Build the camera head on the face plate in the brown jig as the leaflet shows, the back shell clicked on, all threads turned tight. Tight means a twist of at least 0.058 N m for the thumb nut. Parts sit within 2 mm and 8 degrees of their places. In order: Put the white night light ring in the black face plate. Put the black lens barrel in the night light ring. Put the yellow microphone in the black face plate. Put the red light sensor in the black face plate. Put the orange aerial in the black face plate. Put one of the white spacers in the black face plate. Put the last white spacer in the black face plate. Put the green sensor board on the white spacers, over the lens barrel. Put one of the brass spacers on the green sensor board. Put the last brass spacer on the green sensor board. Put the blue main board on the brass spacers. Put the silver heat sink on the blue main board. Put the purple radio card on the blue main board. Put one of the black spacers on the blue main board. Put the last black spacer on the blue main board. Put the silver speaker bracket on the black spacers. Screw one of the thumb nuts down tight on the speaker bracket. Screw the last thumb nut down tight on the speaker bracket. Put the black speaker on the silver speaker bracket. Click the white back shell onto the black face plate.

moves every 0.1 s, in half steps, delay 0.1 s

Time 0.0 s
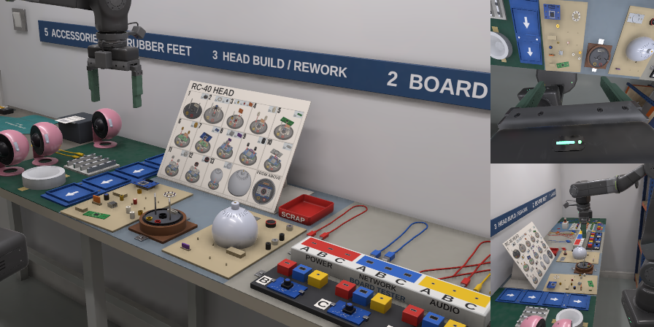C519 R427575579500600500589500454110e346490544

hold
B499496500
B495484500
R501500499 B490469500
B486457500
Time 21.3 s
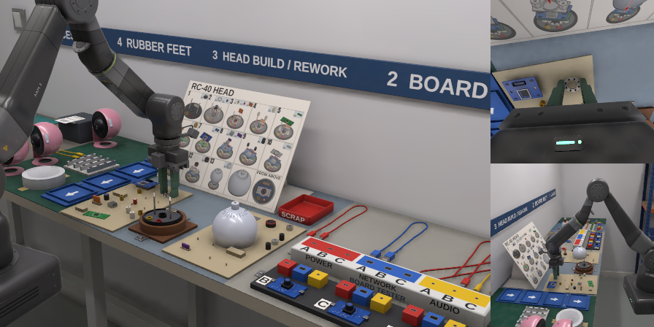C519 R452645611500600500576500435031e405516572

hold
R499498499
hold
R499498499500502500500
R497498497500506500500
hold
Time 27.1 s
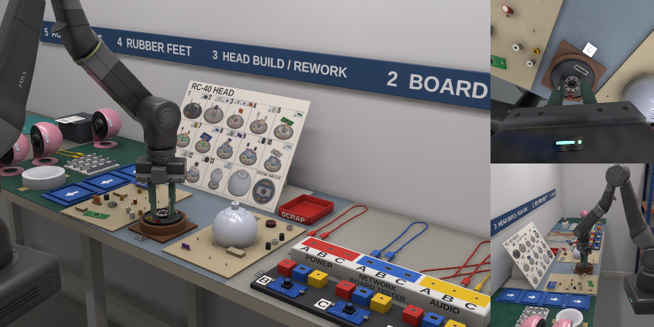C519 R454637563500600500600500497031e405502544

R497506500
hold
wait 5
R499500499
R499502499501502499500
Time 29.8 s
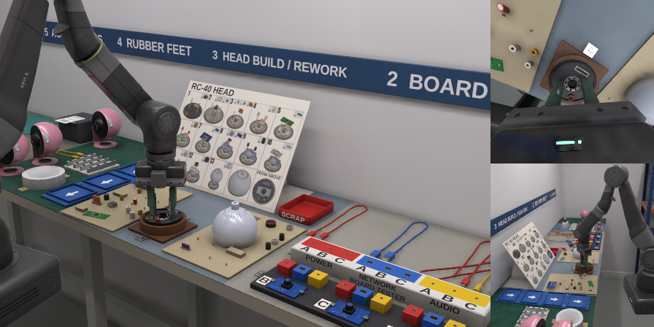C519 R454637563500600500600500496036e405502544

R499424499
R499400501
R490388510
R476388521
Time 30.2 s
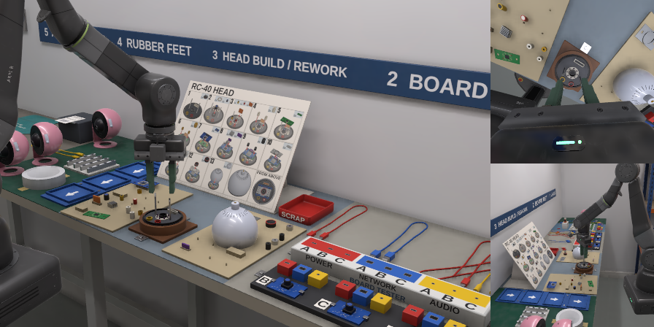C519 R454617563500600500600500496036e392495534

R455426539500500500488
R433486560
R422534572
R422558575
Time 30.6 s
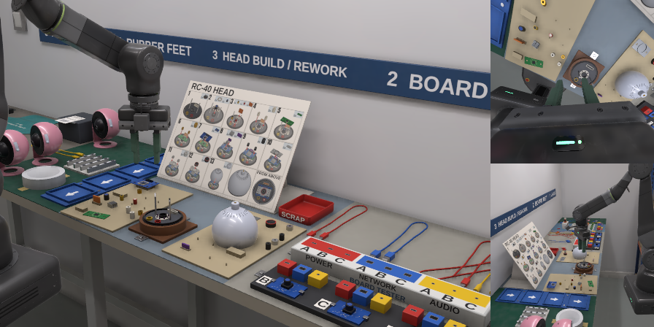C519 R440611575501600500600499496028e383493533

R422566572501498501500
R423568570
R425568569
R428568566
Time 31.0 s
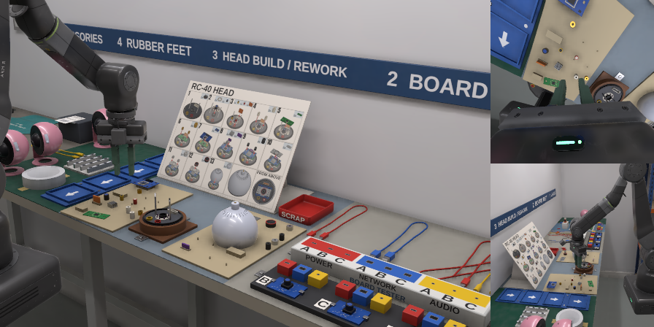C519 R424625591500600500600500497024e383496547

R436562558
R452554545
R469540528
R486524511
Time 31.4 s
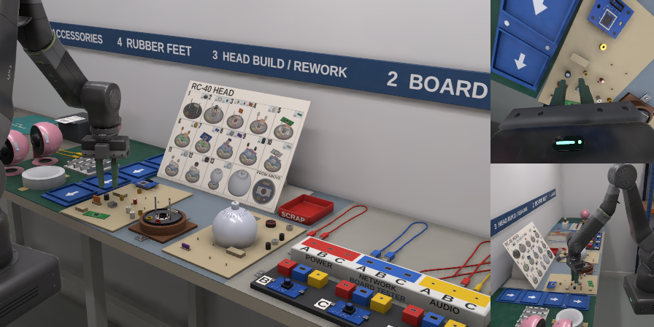C519 R413637601500600500600500497024e382502560

R496510501
R499502499500498500500
hold
R500500500500500500500
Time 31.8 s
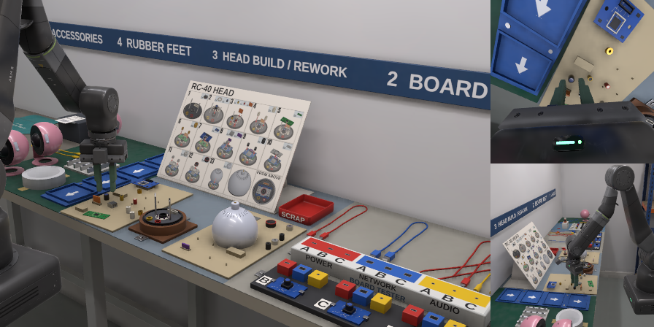C519 R412638602500600500600500498024e382502561

hold
R500498497
hold
hold
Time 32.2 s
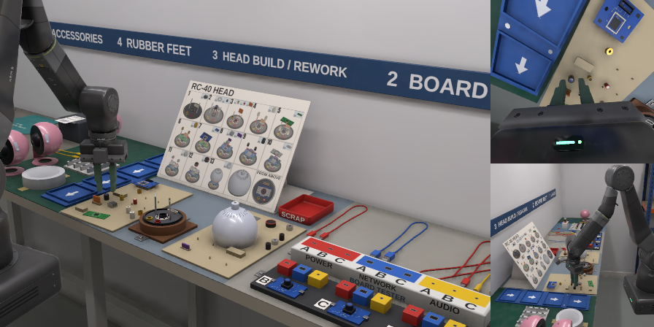C519 R412638602500600500600500498024e382502561

hold
R497510500
R494520500
R496520499
R499514499
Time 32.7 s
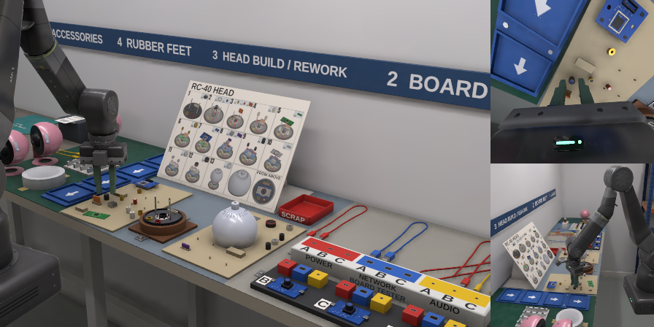C519 R412641602500600500600500498024e382504564

R501508499
hold
hold
R499498499500500500485
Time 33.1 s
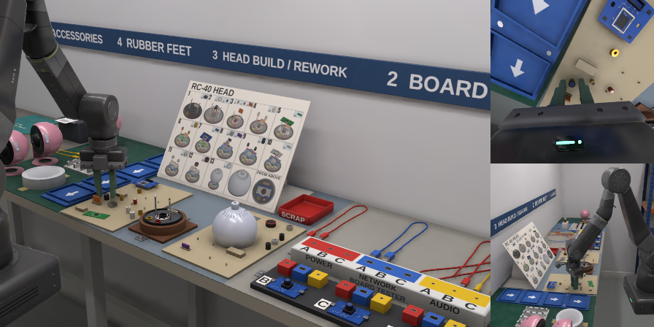C519 R412643602500600500600500498024e383504565

hold
hold
hold
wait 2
R499494499500500500496
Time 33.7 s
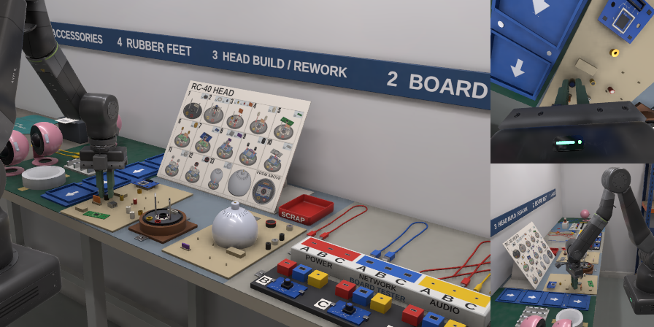C519 R412643602500600500600500498013e383504565

R501486496
R516470482500498500500
R534452466500494500500
R555440448500492500500
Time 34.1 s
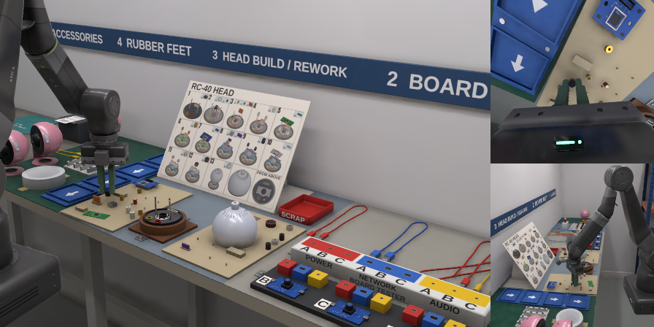C519 R416636598500600500600500500013e383501558

R570434434500490500500
R575432425500490500500
R577432424499488499500
R580434424499488499500
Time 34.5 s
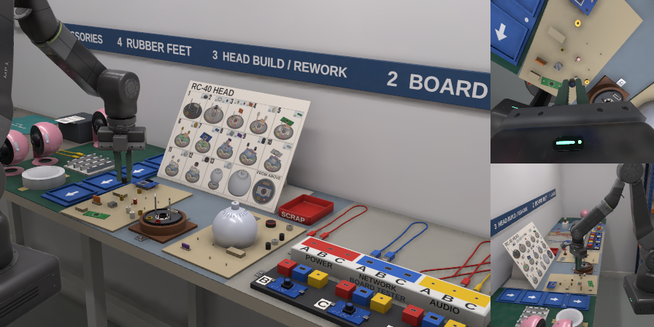C519 R432622583500600500600500508013e385495541

R580438424499488499500
R581462423499488499500
R578496425499488499500
R557550447499492499500
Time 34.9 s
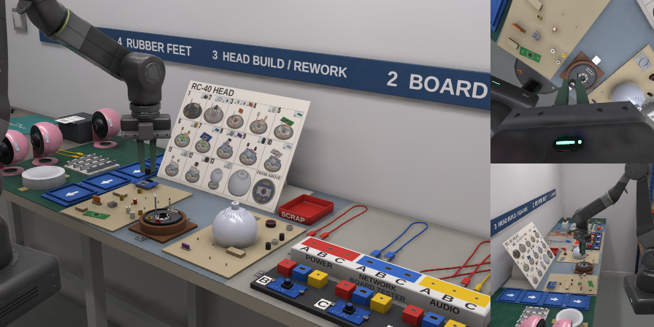C519 R450614566500600500599500517013e389494533

R533592470499496499500
R514592486
R503568494
R497538497
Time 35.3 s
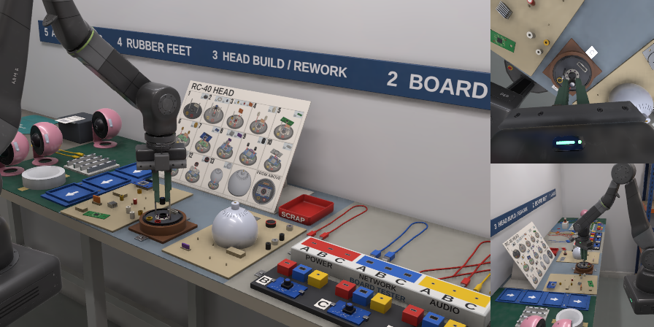C519 R454632562500600500598500519013e402500541

R499514499500498500500
hold
R497500500
hold
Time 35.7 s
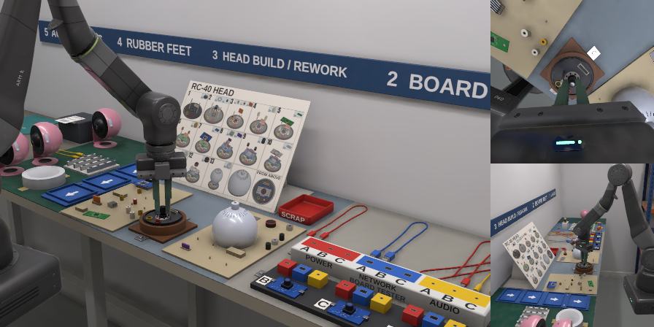C519 R454634562500600500598500520013e403501542

hold
R499504499
R500508500
R500508500
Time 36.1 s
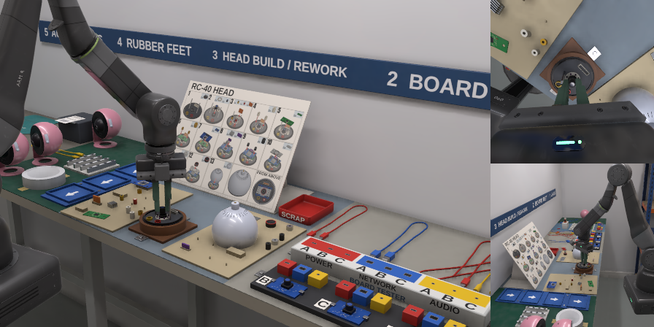C519 R454635562500600500598500520013e404501543

R499506499
hold
hold
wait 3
R497504500
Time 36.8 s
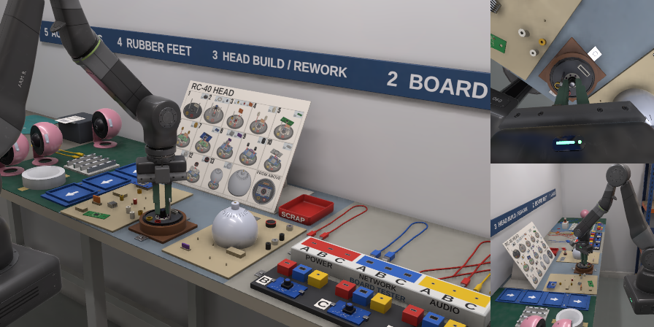C519 R454636562500600500598500520013e404501544

R497508500
hold
R499500499500500500510
R499500499500500500505
hold
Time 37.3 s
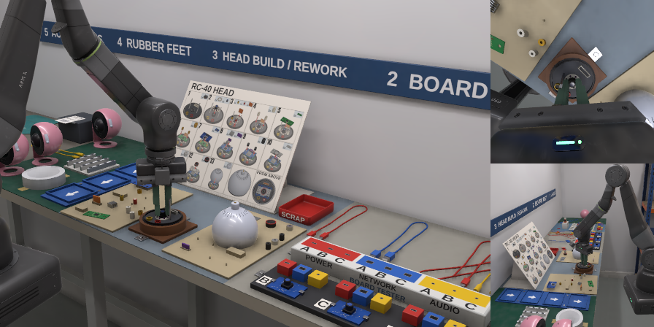C519 R454637562500600500598500520013e405502544

hold
hold
R499494499
R499486499
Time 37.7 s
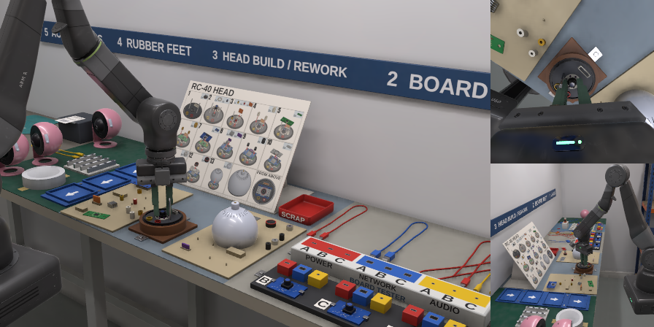C519 R454637562500600499598500520018e405502544

R499464501
R497438503
R491412506500502500500
R484400515500504500500
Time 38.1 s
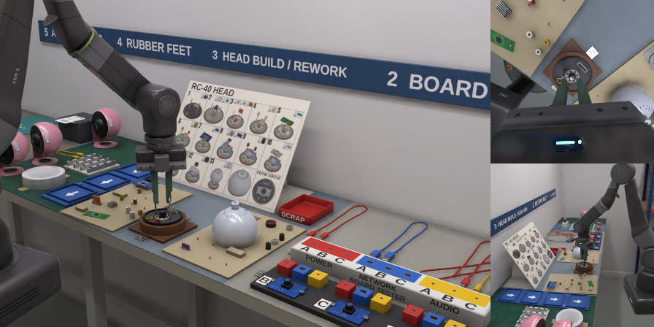C519 R454624563500600500598500519018e396497538

R466416539500506500500
R446450562500510500503
R435502576500512500500
R432542582500512500500
